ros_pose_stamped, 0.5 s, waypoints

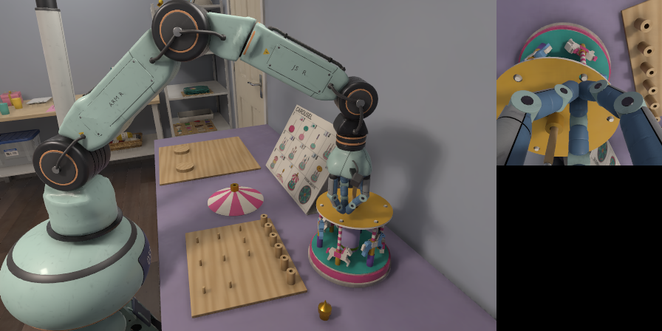R 558 -192 210, 0 0 -100, -61 79 0, 0, tips 0 -7 147, 5 3 147, -6 3 148. Base. Camera 198 -738 616, 22 88 -42, 96 -27 -5
pose: {position: {x: 0.5584, y: -0.1920, z: 0.2097}, orientation: {x: 0.321, y: -0.947, z: 0.002, w: 0.002}}
gripper: {position: 0.0000}
thumb: {thumb_x: 0.0000, thumb_y: -0.0074, thumb_z: 0.1473}
index: {index_x: 0.0055, index_y: 0.0028, index_z: 0.1471}
middle: {middle_x: -0.0059, middle_y: 0.0025, middle_z: 0.1476}
base: {forward: 0.0000, left: 0.0000, turn_left: 0.000}

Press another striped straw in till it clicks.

pose: {position: {x: 0.6196, y: -0.2178, z: 0.1975}, orientation: {x: 0.317, y: -0.948, z: 0.002, w: 0.002}}
thumb: {thumb_x: 0.0000, thumb_y: -0.0033, thumb_z: 0.1443}
index: {index_x: 0.0005, index_y: -0.0002, index_z: 0.1440}
middle: {middle_x: 0.0001, middle_y: -0.0005, middle_z: 0.1436}
